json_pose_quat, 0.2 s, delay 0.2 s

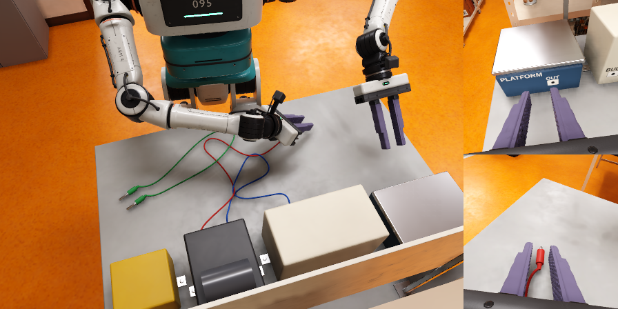R 309 272 838, -43 70 -57, 85 52 0, 27. L 472 454 927, 79 14 -60, 17 -98 0, 32. Base. Camera 945 11 1650, -56 3 -83, 10 99 -3
{"right": {"position": [0.309, 0.272, 0.838], "rotation": [0.403, -0.433, -0.774, -0.226], "gripper": 0.027}, "left": {"position": [0.472, 0.454, 0.927], "rotation": [0.040, -0.890, -0.077, -0.447], "gripper": 0.032}, "base": [0.000, 0.000, 0.000]}

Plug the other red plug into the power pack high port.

{"right": {"position": [0.305, 0.279, 0.819], "rotation": [0.403, -0.434, -0.773, -0.228]}, "left": {"rotation": [0.039, -0.891, -0.076, -0.447]}}
